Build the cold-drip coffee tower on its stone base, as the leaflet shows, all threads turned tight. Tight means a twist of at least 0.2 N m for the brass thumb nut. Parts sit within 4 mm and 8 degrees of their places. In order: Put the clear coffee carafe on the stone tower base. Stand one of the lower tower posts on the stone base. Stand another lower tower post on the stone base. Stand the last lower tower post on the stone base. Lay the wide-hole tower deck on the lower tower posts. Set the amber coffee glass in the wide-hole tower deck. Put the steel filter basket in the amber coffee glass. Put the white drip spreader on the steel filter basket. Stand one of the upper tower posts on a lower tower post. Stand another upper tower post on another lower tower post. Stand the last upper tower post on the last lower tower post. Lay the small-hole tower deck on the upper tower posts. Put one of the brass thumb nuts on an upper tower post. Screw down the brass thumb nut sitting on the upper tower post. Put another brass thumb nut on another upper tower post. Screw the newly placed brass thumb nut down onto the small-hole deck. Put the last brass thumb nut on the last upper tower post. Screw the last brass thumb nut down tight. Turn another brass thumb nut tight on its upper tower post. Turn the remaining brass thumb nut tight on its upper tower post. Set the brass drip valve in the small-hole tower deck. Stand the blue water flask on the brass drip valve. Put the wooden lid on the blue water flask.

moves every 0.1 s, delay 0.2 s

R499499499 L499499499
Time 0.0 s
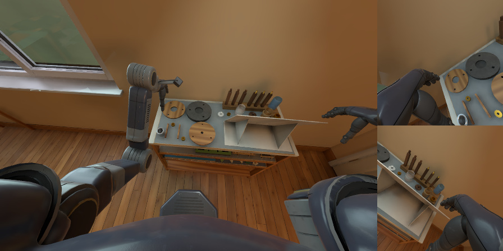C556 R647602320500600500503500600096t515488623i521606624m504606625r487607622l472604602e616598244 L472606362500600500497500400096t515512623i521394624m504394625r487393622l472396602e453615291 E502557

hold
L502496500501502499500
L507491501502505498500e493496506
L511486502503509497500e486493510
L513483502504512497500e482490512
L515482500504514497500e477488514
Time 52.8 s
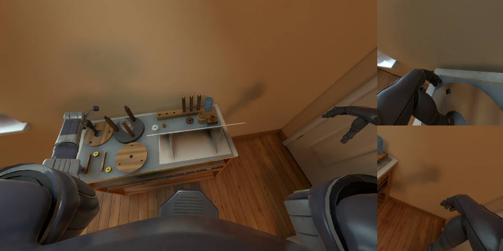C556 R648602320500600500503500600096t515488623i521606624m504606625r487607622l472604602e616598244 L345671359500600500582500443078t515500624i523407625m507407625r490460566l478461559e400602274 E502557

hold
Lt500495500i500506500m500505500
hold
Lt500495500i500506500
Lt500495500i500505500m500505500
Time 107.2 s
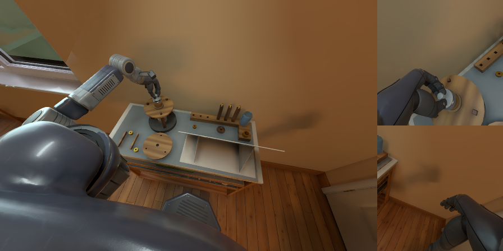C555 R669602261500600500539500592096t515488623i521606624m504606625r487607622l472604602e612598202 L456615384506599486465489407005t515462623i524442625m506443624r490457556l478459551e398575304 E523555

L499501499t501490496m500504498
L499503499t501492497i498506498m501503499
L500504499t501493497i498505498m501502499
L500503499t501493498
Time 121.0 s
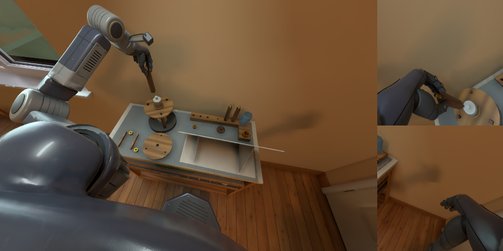C555 R669602261500600500539500592096t515488623i521606624m504606625r487607622l472604602e612598202 L448578387500600500482500402015t515469624i523438625m506439625r490458556l478459551e397562308 E523555

L481539500
L492543500e499524488
L499537499
L501527498
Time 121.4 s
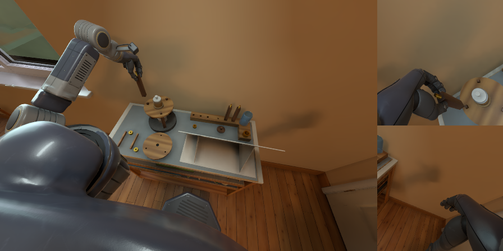C555 R669602262500600500539500592096t515488623i521606624m504606625r487607622l472604602e613598202 L439592387500600500483500402015t515469624i523438625m506439625r490458556l478459551e395571301 E523555

L500516498
Lt500485496m500510496r500499499
hold
L500499499
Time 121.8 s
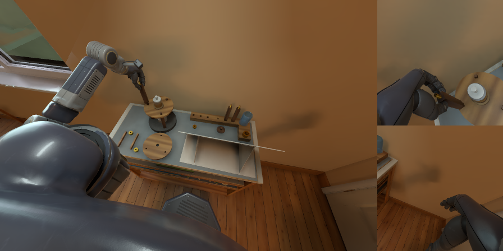C555 R669602261500600500539500592096t515488623i521606624m504606625r487607622l472604602e612598202 L439601387500600500483500402015t515469624i523438625m506440625r490457556l478459551e396577299 E523555

hold
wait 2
L500500498
hold
hold
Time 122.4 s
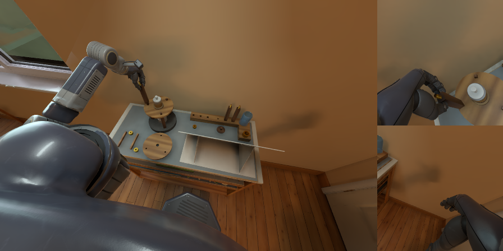C555 R669602261500600500539500592096t515488623i521606624m504606625r487607622l472604602e612598202 L439601387500600500483500402015t515469625i523439625m507440626r490457556l478459551e396577299 E523555

hold
L500500500500502500500
L500501500500505500500
L500502500500505500500
L499503499
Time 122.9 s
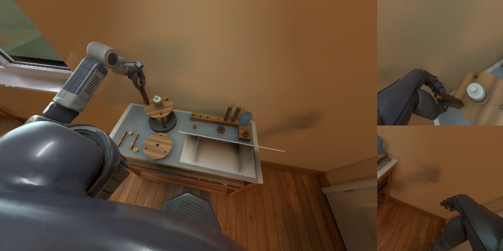C555 R669602261500600500539500592096t515488623i521606624m504606625r487607622l472604602e612598202 L439601387500600500480500402015t515469625i523439625m507440626r490457556l478459551e396577299 E523555

L500503499
L500504499
L500504499
L500504500
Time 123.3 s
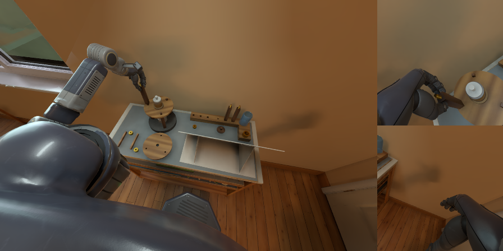C555 R669602261500600500539500592096t515488623i521606624m504606625r487607622l472604602e612598202 L439602387500600500477500403015t515469625i523439625m507440626r490457556l478459551e396578298 E523555

L500504500499500501500
L500504499
L500502499500500500500
hold
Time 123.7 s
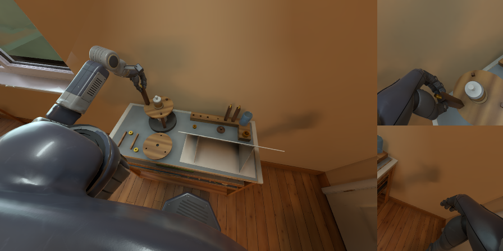C555 R669602261500600500539500592096t515488623i521606624m504606625r487607622l472604602e612598202 L439605387499600499477498403015t515469625i523439625m507440626r490457556l478459551e396579299 E523555

hold
Lt500492498i500503499m500505498
Lt500501500i500501500m500501500
Lt500502500i500498500m500498500
Lt500502500i500497500m500497500
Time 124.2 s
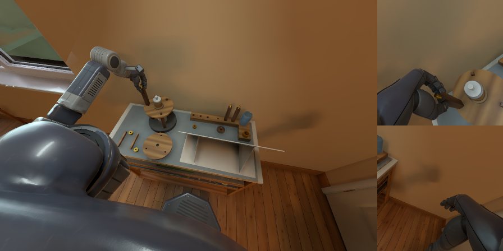C555 R669602261500600500539500592096t515488623i521606624m504606625r487607622l472604602e612598202 L440605388499600499477499403016t515470625i523438625m507440626r490457556l478459551e396579299 E523555

Lt500503500i500495500m500496500
L499500499t500506500i500492500m500491500r500501502l500501502
Lt500505500i500494500m500493500r500503503l500501504
Lr500502506l500501503
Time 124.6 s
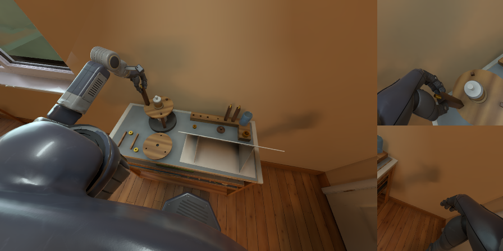C555 R669602261500600500539500592096t515488623i521606624m504606625r487607622l472604602e612598202 L440605387499600499477499403023t515473625i523435625m507436626r490457556l478459551e396579299 E523555

Lr500501504l501501505
hold
Lr500500502l501501504
Lr500500502l500500502
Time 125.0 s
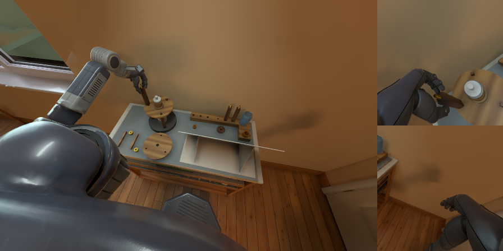C555 R669602261500600500539500592096t515488623i521606624m504606625r487607622l472604602e612598202 L439605387499600499477499403033t515477625i523430625m507430626r490459561l478460556e396579299 E523555

L500491499t500499500r500500502l500500502
L500479499r500500502l500500501e497485505
L508475499r500500502
L524480498r500500502
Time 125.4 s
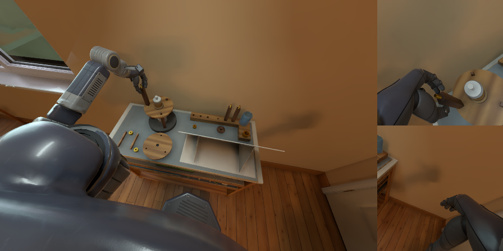C555 R669602261500600500539500592096t515488623i521606624m504606625r487607622l472604602e612598202 L440602387499600499477499403032t515477625i523430625m507430626r490459564l479461559e396576299 E523555

L539490497
L547501497500499500500
L551508497e517499523
L551511497e519498524
